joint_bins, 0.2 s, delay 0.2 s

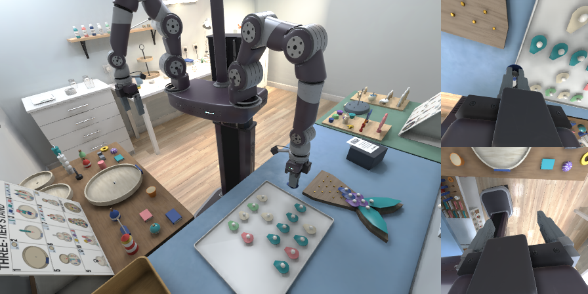R joints 27 -7 28 132 0 27 -27, 259 -289 1099, 0 0 -100, 0 -100 0, 94. L joints 74 24 64 91 -1 1 10, 133 441 879, 0 0 -100, 99 -11 0, 12. Torso joints 832. Base. Camera 753 564 1489, -65 -49 -58, -55 83 -8

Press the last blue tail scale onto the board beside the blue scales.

128 128 128 128 128 128 128 255 142 144 113 107 126 147 113 0 128 128 128 128
